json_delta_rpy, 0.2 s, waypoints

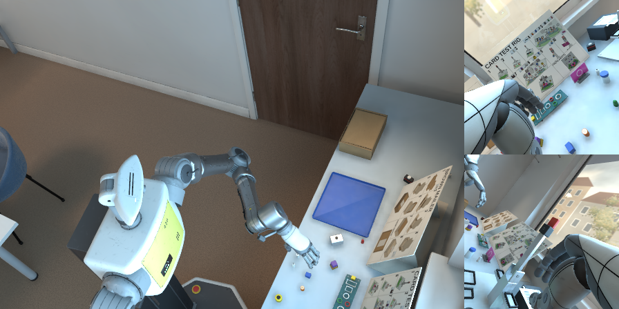R 485 -408 977, 45 39 -81, 61 53 59, 25, tips 15 30 134, 25 71 135, 7 71 135, -12 71 131. L 506 193 963, 4 -1 -100, -93 36 -4, 89, tips 10 1 134, 25 -104 136, 7 -104 135, -11 -104 131. Base. Camera 703 -495 2587, -29 54 -79, 95 28 -15

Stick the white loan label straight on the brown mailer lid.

{"right": {"position": {"x": 26.0, "y": -1.2, "z": -35.5}, "rotation": {"roll": 4.4, "pitch": -4.9, "yaw": -0.7}, "thumb": {"thumb_x": 0.0, "thumb_y": 0.2, "thumb_z": -0.8}, "middle": {"middle_x": 0.0, "middle_y": 0.2, "middle_z": 0.0}, "ring": {"ring_x": 0.0, "ring_y": -0.3, "ring_z": 0.0}}, "left": {"position": {"x": 0.1, "y": -1.3, "z": 0.2}, "thumb": {"thumb_x": -0.2, "thumb_y": 0.3, "thumb_z": 0.1}, "index": {"index_x": 0.0, "index_y": -0.2, "index_z": 0.0}, "middle": {"middle_x": 0.0, "middle_y": -0.1, "middle_z": 0.7}, "ring": {"ring_x": 0.0, "ring_y": -0.2, "ring_z": 0.0}}, "base": {"forward": -0.1, "left": -0.5, "turn_left": 0.0}}
